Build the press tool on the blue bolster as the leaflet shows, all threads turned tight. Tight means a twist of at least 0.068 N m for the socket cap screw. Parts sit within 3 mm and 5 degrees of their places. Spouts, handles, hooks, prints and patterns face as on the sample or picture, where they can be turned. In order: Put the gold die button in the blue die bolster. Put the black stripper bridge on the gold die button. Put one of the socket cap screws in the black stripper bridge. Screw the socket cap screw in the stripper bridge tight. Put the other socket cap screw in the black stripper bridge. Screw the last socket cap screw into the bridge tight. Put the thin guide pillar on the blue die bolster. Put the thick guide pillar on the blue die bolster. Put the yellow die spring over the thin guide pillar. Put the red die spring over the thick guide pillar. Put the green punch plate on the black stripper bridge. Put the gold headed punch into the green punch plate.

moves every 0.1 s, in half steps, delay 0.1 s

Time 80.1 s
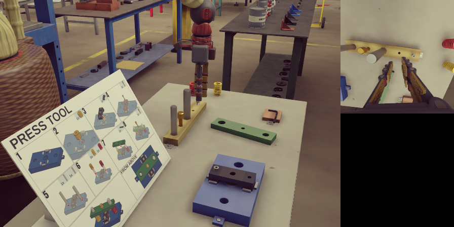C526 R523615533499600499517501598027e452470518

R496506552502464500500
R498512545500466498500
R496518534500472498500
R495520521502482500500
R497516512502490500500
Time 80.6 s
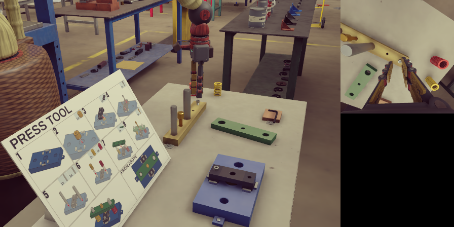C526 R523619546500600499485501599027e453474525

R499510504
hold
R496498499
hold
R496496499
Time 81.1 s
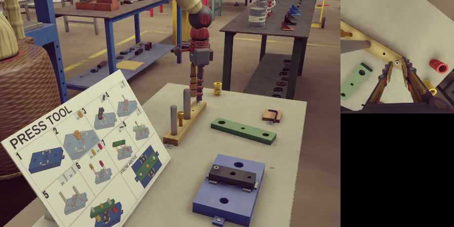C526 R523622548499600500481500598027e454476526

hold
hold
R499500498
R499504498500498500500
R499510498
R499514498500500498480
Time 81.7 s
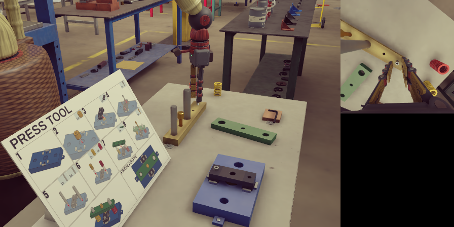C526 R523623548499600500480500598027e454477526

R499512498500500498500
R498506500
R498500500
hold
hold
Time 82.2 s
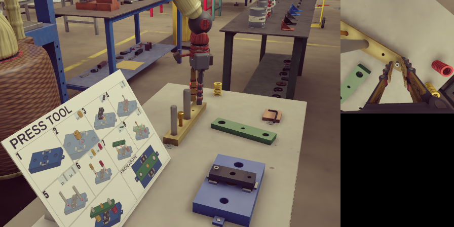C526 R523626548500600500480500598018e455479527

hold
hold
hold
R498496500500500500496
hold
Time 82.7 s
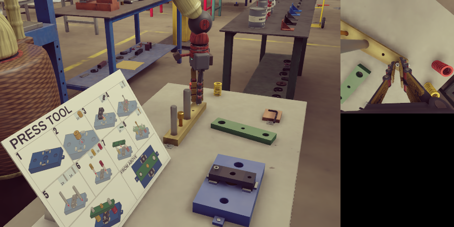C526 R523626548500600500480500598010e455479527

hold
R498490500
R499480498
R499466498
R498456493500496500500
R501450480500490500500
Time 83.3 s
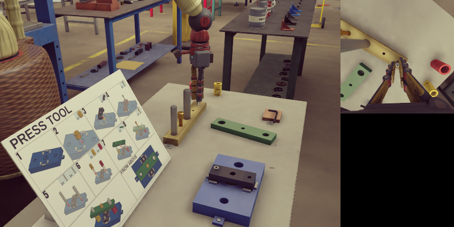C526 R523623548500600500480500598010e454477526

R504448464500484500500
R508458442500476500500
R512468425500468500500
R514478415500464502500
R515482411500464500500
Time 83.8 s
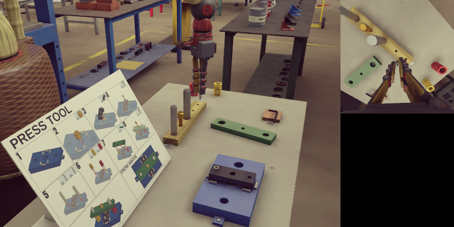C526 R526612534500600500460500591010e452469516

R513488411500462500500
R513488411500462500500
R514488409498462500500
R514488409498462500500
R514488409498462500500
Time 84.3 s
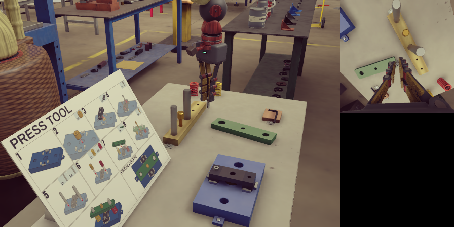C526 R530609513500600501433499575010e453468506

R516490409500462500500
R516490409500462500500
R515490411498462500500
R513490411498464500500
R511492410500464500500
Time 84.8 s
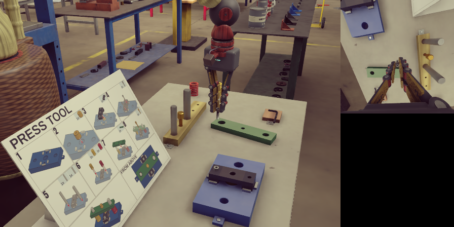C526 R535607488500600500412499547010e455469493

R516490409500462498500
R514490409500462500500
R514492409498462500500
R513492411498462500500
R515494411499462498500
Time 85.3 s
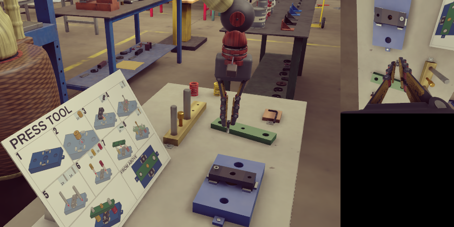C526 R539606464499600500401499514010e457474480

R515492411500462498500
R514496409500462500500
R514496409500464500500
R513502413498464500500
R511504418499464498500
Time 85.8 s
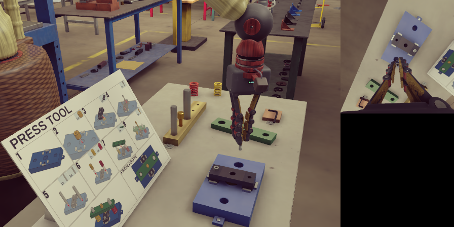C526 R544606441499600500402499480010e458481468

R508510434498470500500
R506512450500478500500
R503514472500488500500
R501512488499494498500
R496510499
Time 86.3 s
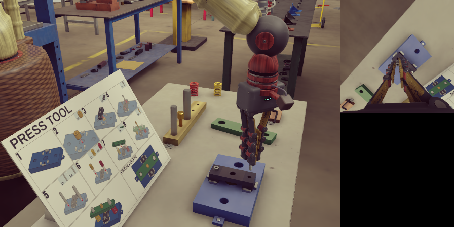C526 R547609425499600500410499457010e460491459

R496506501
hold
R498500500
hold
hold
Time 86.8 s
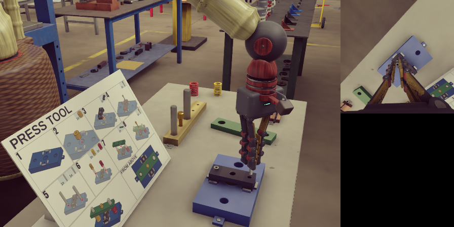C526 R547611425500600499410500456010e460492459

hold
hold
hold
hold
R496496501
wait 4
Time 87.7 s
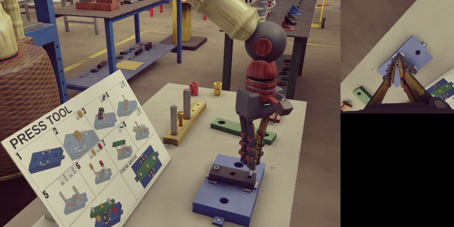C526 R547611425500600499410500456010e460492459

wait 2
R496498499
R496500499
R496504499
R498506501
R496508501
R496508501
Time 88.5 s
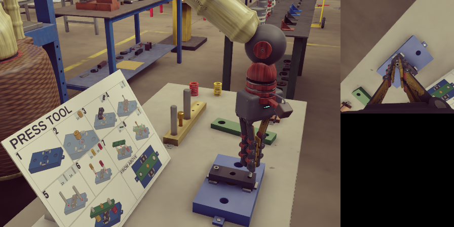C526 R547613425500600500410500456010e460493459

R496508499
R498506500
R498506500
R498506500500500498500
R496506499
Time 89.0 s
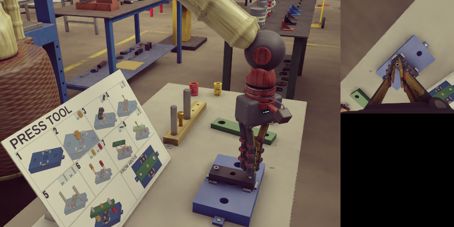C526 R547616425500600500410500456010e461495459

R496506499
R498506501
R498508501
R498506501
R496504499
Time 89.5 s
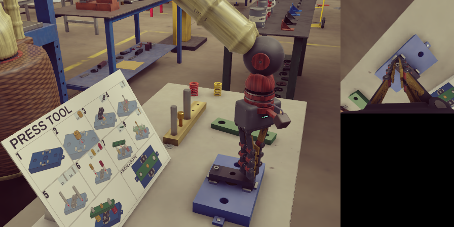C526 R547619425500600500410500456010e461496459

R496494501500500500500
hold
hold
hold
hold
hold
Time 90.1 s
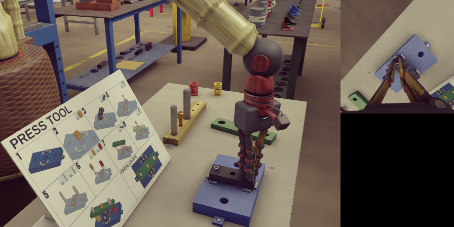C526 R547620425500600500410500456010e461497459

R498496500
R498502500500508500500
R498502500500546500500
R498498500500586500500
R498498500500606498500
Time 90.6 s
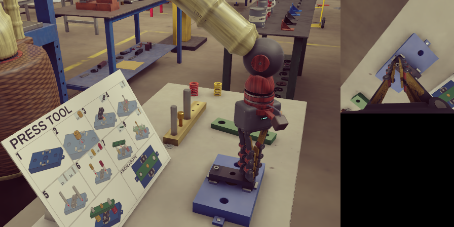C526 R547620425500600500405500469010e461497459

R498498501500612498500
R498498501500612500500
R498496501500612500500
R498496501500612500500
R498496501500612498500
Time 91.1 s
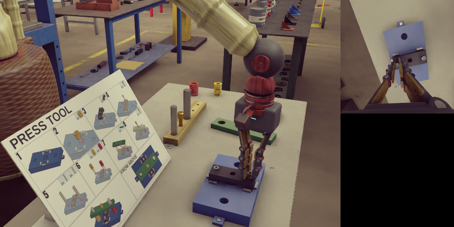C526 R547620424500600500423500563010e461497458

R500496502499612498500
R500496502498612500500
R500496502500612500500
R500496502500612498500
R500496502499612498500
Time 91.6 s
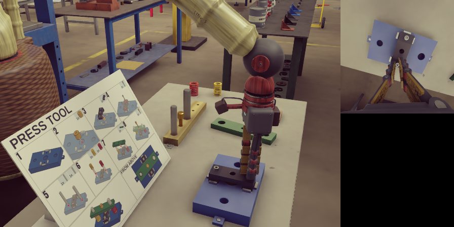C526 R546620424500600500524500597010e461497458

R500496502498612500500
R501496502500612500500
R501496502500612498500
R501496502499612498500
R501496502499612498500
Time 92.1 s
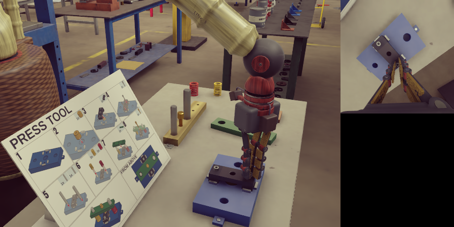C526 R546620424500600500592500539010e461498458

R502496500499612498500
R502496500500612498500
R502496500499612498500
R502496500498612500500
R502496500498612500500
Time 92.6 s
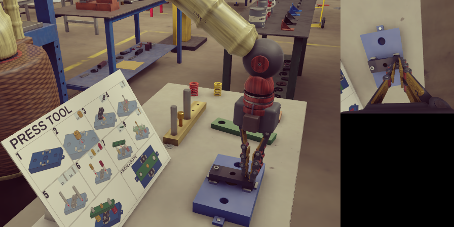C526 R546620425500600500581500442010e462498458

R500496500499612498500
R500496500499612498500
R500496500500604498532
R500494500500566498500
R500492500499518498500
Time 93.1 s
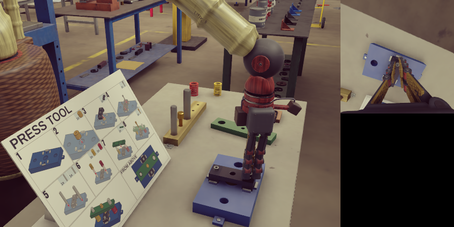C526 R546620425500600500495500400010e462498458

R500492500499458498500
R500494500500410500500
R496496499500388500500
R496496499500386500500
R496494499500386500500
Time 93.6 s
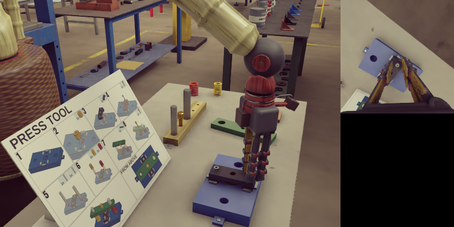C526 R547620425500600500536500407034e462497459

R496496501502386500500
R496498501502386500500
R496498499500386500500
R496496499500386500500
R498494501500386500500
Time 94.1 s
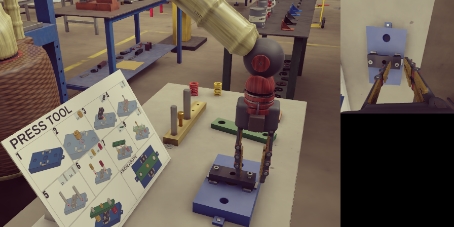C526 R547620425500600500599500484042e461497459

R498496501500386500500
R496496499500386500500
R496496499500386500500
R496496499500388500500
R498498501500386500500
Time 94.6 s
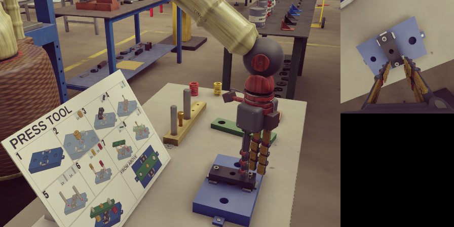C526 R547619425500600500563500578042e461497459

R498498500502386500500
R498496500500386500500
R496496499500386500500
R496494501500386500500
R496496501500386500480
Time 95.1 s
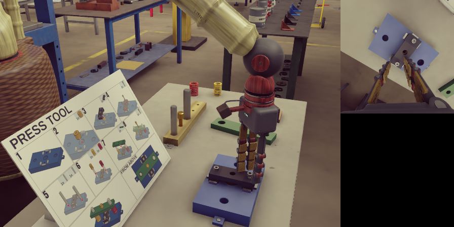C526 R547619425500600500465500594042e461497459

R498496500500386500500
R498498500500386500500
R498496500500388500500
R496496501500388500500
R496494501500386500500
